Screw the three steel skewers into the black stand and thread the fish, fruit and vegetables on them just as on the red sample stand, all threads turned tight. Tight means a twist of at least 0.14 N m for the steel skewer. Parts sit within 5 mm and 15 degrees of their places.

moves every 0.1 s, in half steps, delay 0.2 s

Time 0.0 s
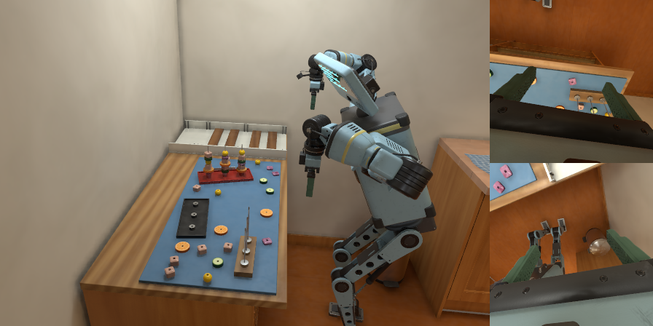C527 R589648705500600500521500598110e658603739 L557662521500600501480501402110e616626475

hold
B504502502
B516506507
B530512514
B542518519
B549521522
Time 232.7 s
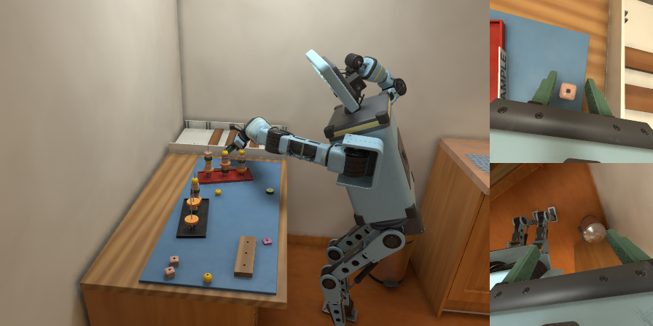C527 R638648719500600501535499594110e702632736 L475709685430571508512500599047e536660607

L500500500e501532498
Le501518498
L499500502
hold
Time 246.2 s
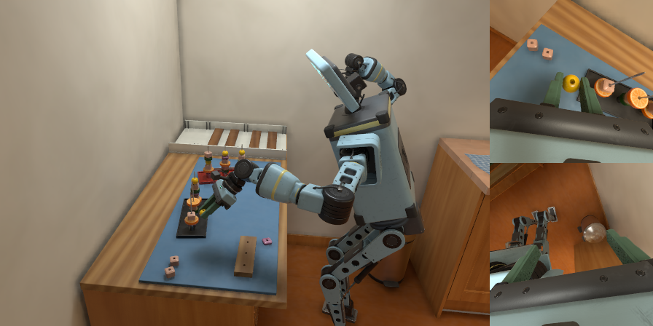C527 R638648719500600501535499594110e702632737 L465686514431571482475500597027e568654484

L488458577e440494541
L490466556500498500500
L494478537500498500500
L497490518
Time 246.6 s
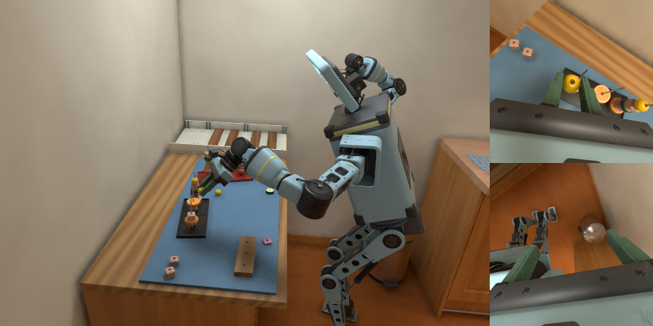C527 R638648719500600501535499594110e702632737 L461674534432570480471500596027e552655494

hold
L500500500
hold
L498500499
L483504496
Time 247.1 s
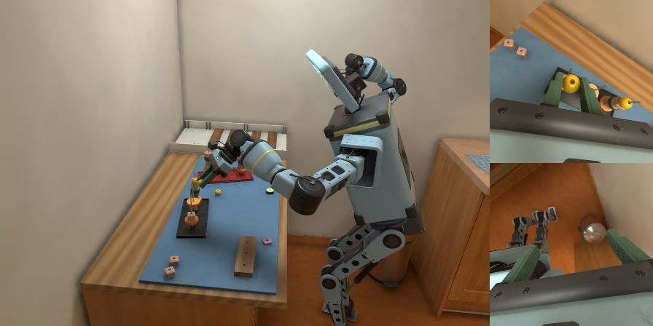C527 R638648719500600501535499594110e702632737 L460672537432570479471500596027e550655496

L468506490
L459508489
L458510488
L470518491
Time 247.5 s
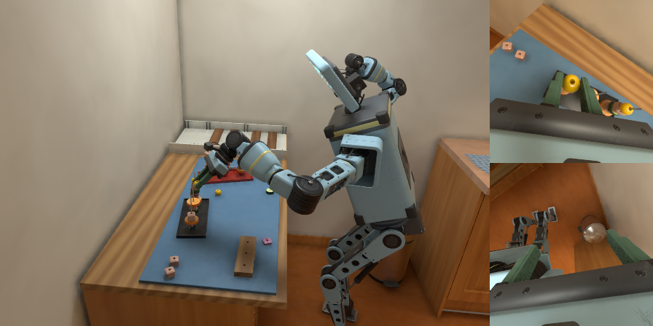C527 R638648719500600501535499594110e702632737 L456673536432571479471500596027e549655497

L488522496
L497522501
L500520500
L500524500
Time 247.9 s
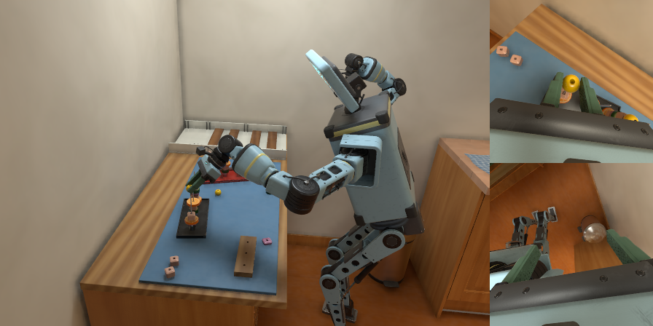C527 R638648719500600501535499594110e702632737 L451677534432570479471500596027e547656499

L500534500
L500552500
L497566501
L497570501
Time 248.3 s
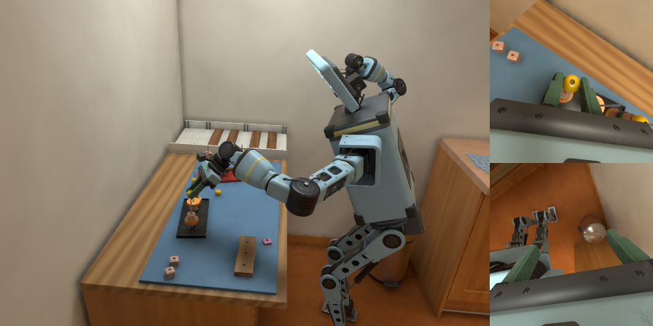C527 R638648719500600501535499594110e702632737 L451684534432570479471500596027e547658498

L500564500
L500550500
L500530500503500499500
L500514500
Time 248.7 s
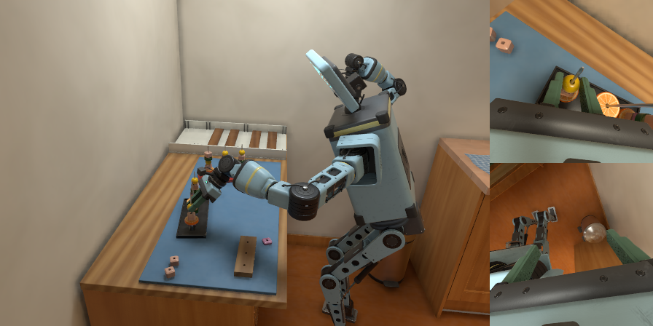C527 R638648719500600501535499594110e702632737 L451699534432570479471500596027e548662497

L500504500500500500512
hold
hold
hold
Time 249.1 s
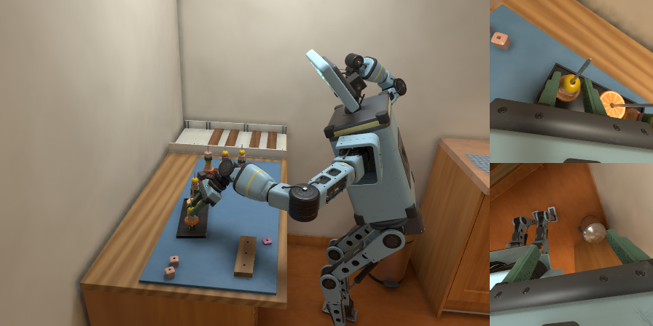C527 R638648719500600501535499594110e702632737 L451700534432570479471500596039e549662497

hold
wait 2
L514490505
L531480512500500500517e508488491
L551478528501502496500e510484490
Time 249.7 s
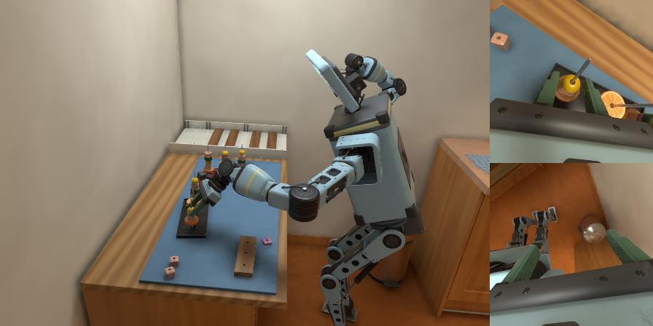C527 R638648719500600501535499594110e702632737 L452700535432571479471500596039e549662497

L569486545501504491500
L574500559504506488500
L574510569505508486500
L576518577504508483500
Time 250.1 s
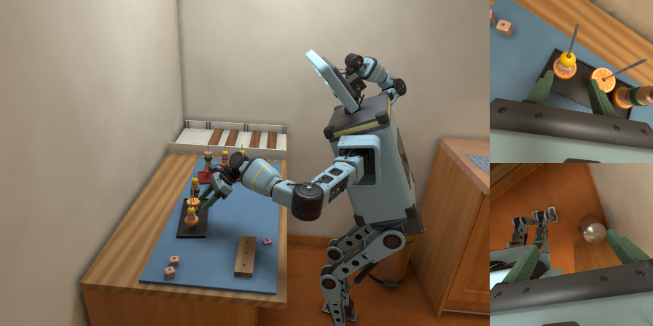C527 R638648719500600501535499594110e702632736 L463696542434573481473500596056e551660495

L576518577503508482500
L577518575503510482500
L577520575501510484500e475504526
L577520575501508484500e469502530
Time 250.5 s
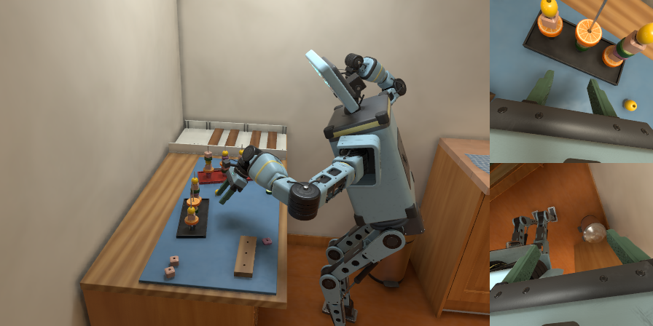C527 R638648719500600501535499594110e702632736 L479699558442581487479500598056e549661497

L575518574504508483500
L575518574503508482500
L575514574501508484500
L575516574501510484500
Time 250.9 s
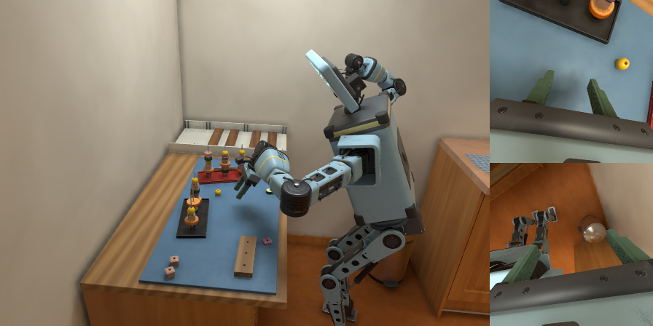C527 R638648719500600501535499594110e702632737 L498704577453588493486500599056e541662505

L575516574503510482500
L575516574503508482500e462512566
L575516571501508484500e464512573
L570516568500508486500e467508572
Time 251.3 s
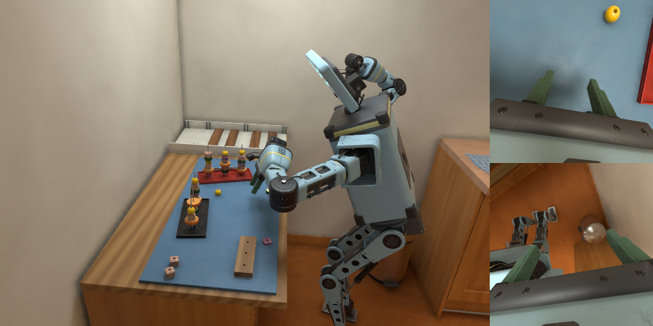C527 R638648719500600501535499594110e702632736 L514707593463593497492500600056e532666518

L564514562500508486500e472492565
L549510546501506488500e479488551
L531506529500504493500
L517504514
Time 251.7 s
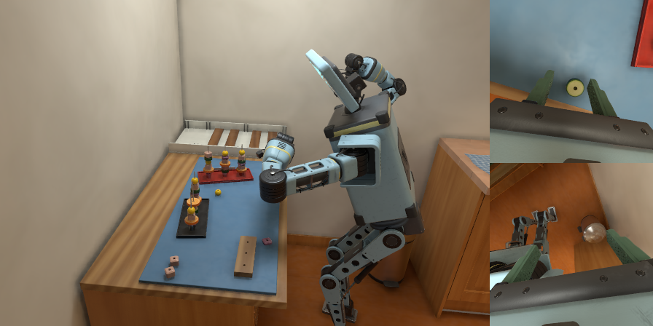C527 R638648719500600501535499594110e702632737 L528710607472596499498500600056e526665532

hold
hold
hold
hold
L499512502
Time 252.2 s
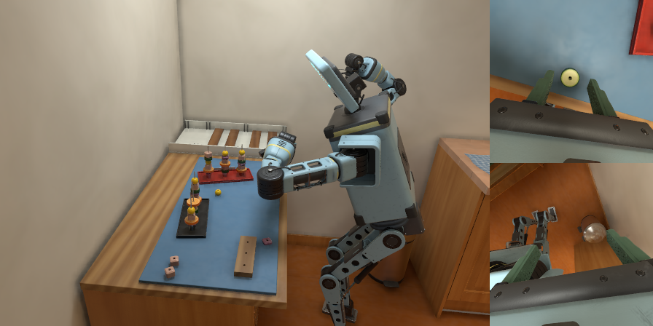C527 R638648719500600501535499594110e702632737 L530710609474596500499500600056e525666534

L499524502
L499536502
L500540500
L498534499
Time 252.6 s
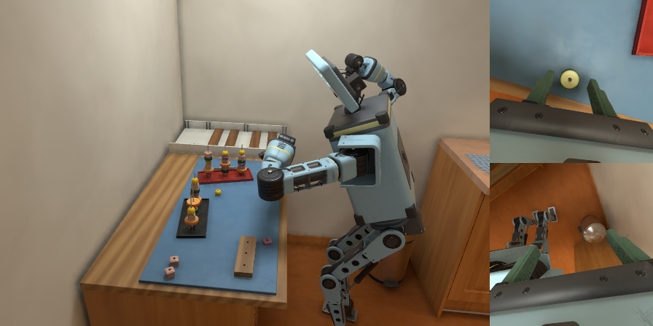C527 R638648719500600501535499594110e702632737 L530714609474596500499500600056e525667534

L500524500
L500514500
hold
hold
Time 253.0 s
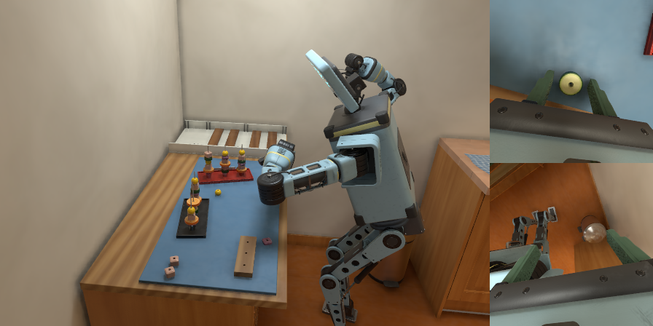C527 R638648719500600501535499594110e702632737 L530721609473596500499500600056e526671534

L500500500500500500478
hold
hold
hold
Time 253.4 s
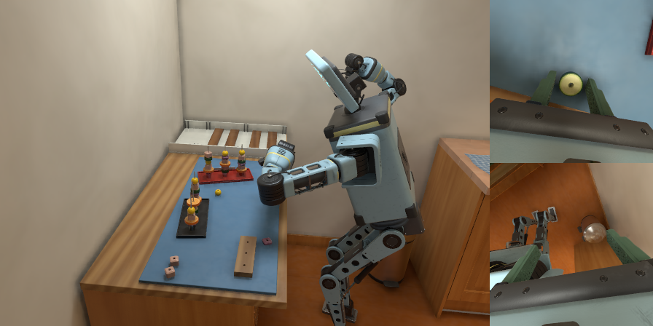C527 R638648719500600501535499594110e702632737 L530721609473596500499500600042e526672534

hold
hold
L498480499
L493460493
L474450475
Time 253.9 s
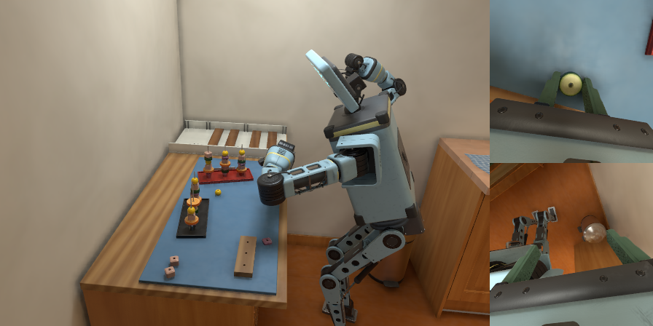C527 R638648719500600501535499594110e702632737 L529719609474596500499500600036e526671534

L456448455
L441452437e527462426
L431458430500498500500e534464424
L426460427
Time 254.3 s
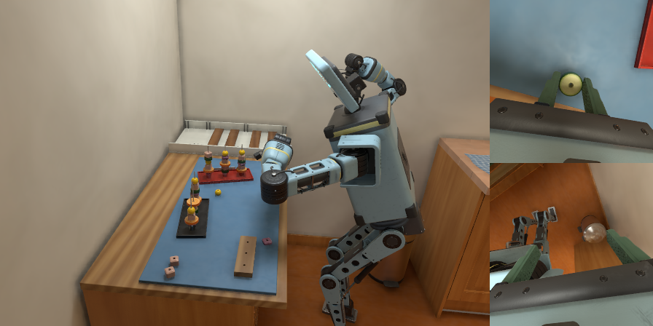C527 R638648719500600501535499594110e702632737 L523709602474596500499500600036e528666527

L426460427
L426460427
L428460425
L429460427
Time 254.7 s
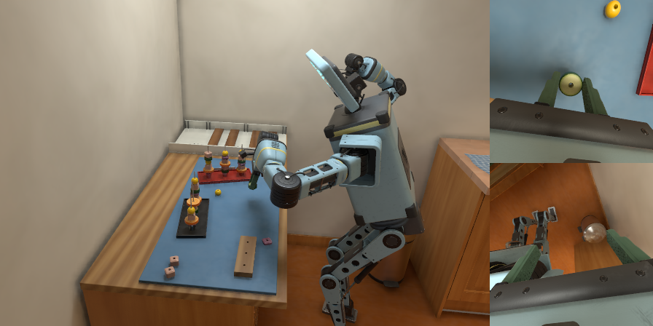C527 R638648719500600501535499594110e702632737 L505699583474597500498500600036e537659509

L426460427
L426458427499498502500
L426460427
L426460427e508482491
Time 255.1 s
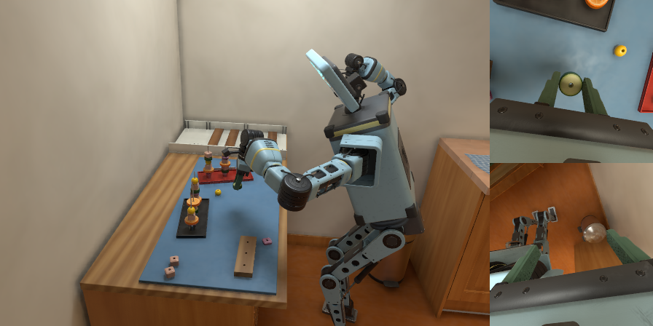C527 R638648719500600501535499594110e702632737 L491692569474597500498500600036e542657504

L426460427
L426458427
L426460427
L429462431
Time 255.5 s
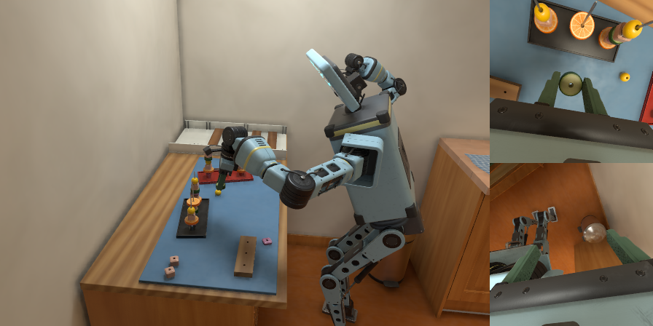C527 R638648719500600501535499594110e702632737 L473682550474597500497500600036e543653503

L436464438499498502500
L453472453
L467480467
L483492486
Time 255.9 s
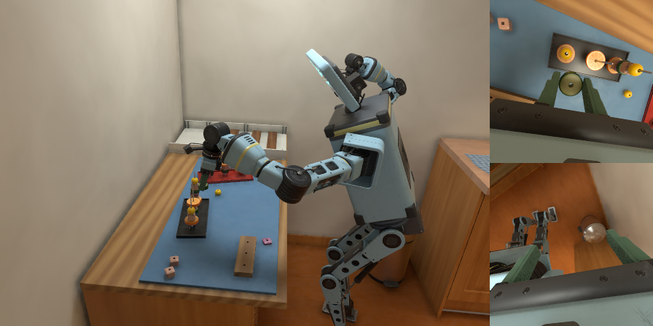C527 R638648719500600501535499594110e702632737 L461675538475597499496500600036e540651506

L494496498
hold
L500500500
L497502501
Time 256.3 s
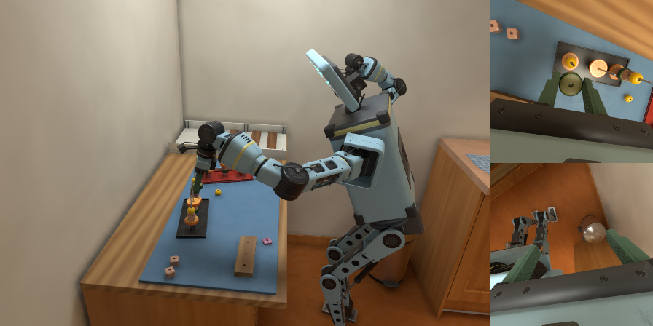C527 R638648719500600501535499594110e702632737 L458673535474597499496500600036e538649508

L480506501
L464510502
L467518502
L479526502
L490526500
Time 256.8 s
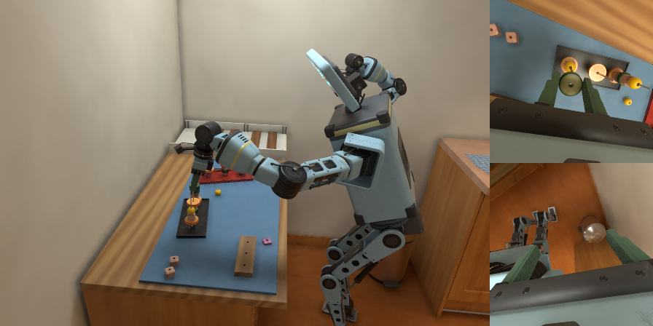C527 R638648719500600501535499594110e702632737 L453675535474597499496500600036e535649512

L497522501
L500528500
L500538500
L500554500
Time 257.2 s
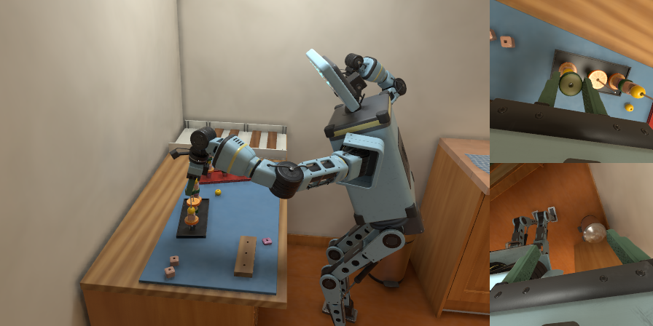C527 R638648719500600501535499594110e702632737 L451681535474597499496500600036e535652512

L500562500
L499554502
L499536502502500501500
L500518500
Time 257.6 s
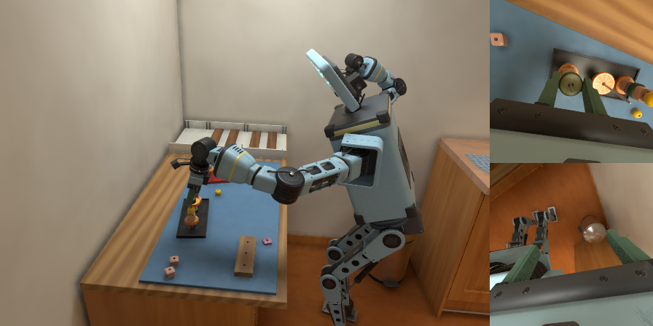C527 R638648719500600501535499594110e702632737 L451691535474597498496501600036e536655510

L500506500500500500512
hold
hold
hold
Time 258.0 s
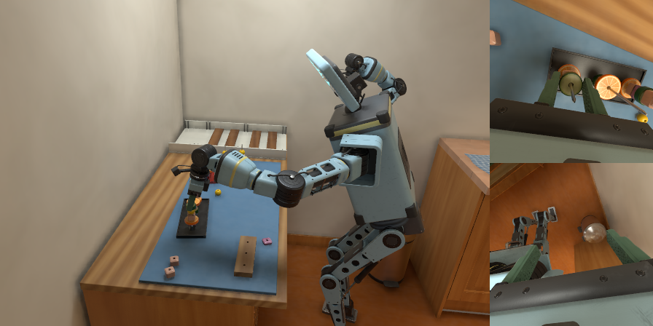C527 R638648719500600501535499594110e702632737 L451696535474596499496500600048e537657510

hold
hold
L516488501
L530472502500500500492
L534446500
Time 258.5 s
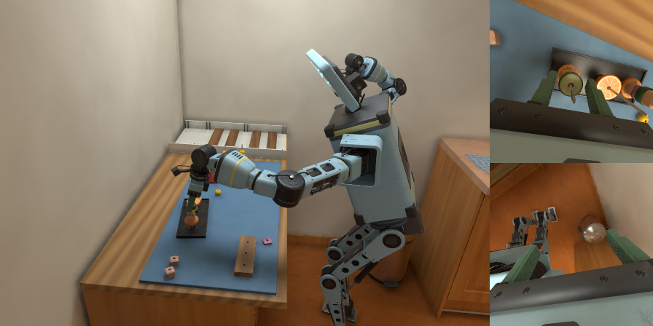C527 R638648719500600501535499594110e702632737 L453695535474597499496500600048e538657509

L531426497
L517426490501500503500e506470492
L499438477500498507500
L482450446499494516500
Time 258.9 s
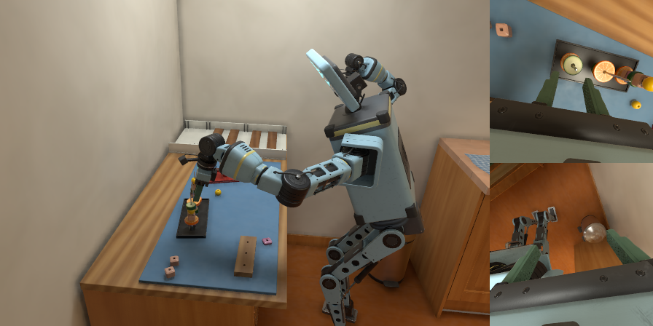C527 R638648719500600501535499594110e702632737 L458683535473596499496500600040e540654506

L471462416499490526500
L466478398498488530500
L464490394497488532500
L464504394496488534500
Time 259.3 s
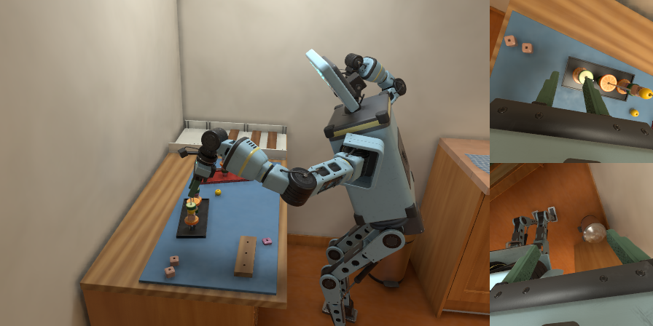C527 R638648719500600501535499594110e702632737 L454673521460591496491500600040e544651502

L463520399496488534500
L468544410495488528500
L474568426496490524500
L480588447497494518500
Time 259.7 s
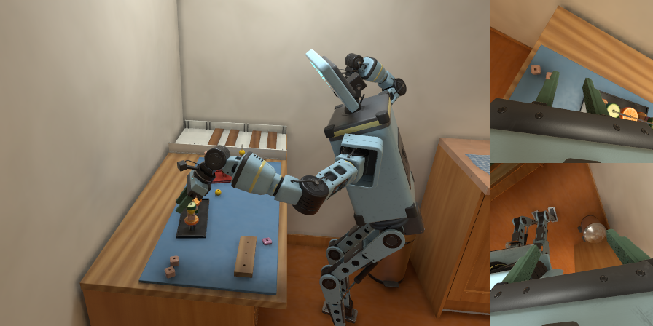C527 R638648719500600501535499594110e702632737 L446677496438578488481500598040e554654493

L488602465499496512500
L494604481500498507500
L497594491
L497572498
